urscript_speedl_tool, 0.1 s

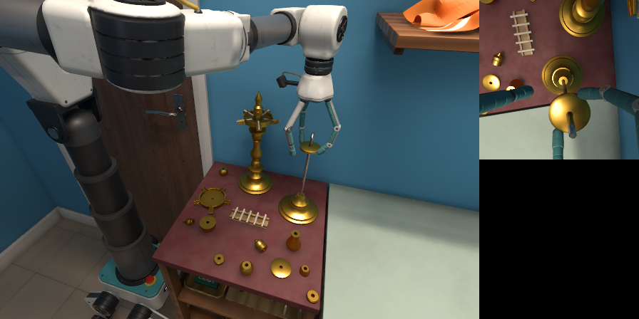R 177 379 561, 3 100 0, 84 -2 54, 64, tips 0 -45 200, 31 16 200, -32 17 199. Camera 638, 0 60 80, 100 1 0

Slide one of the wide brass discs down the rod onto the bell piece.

speedl(in_tool([0.003, -0.010, 0.114, -0.33, 0.01, -0.04]), a=5)
rq_move(182)
set_thumb([0.000, 0.000, 0.000])
set_index([0.000, 0.000, 0.000])
set_middle([0.000, 0.000, 0.000])
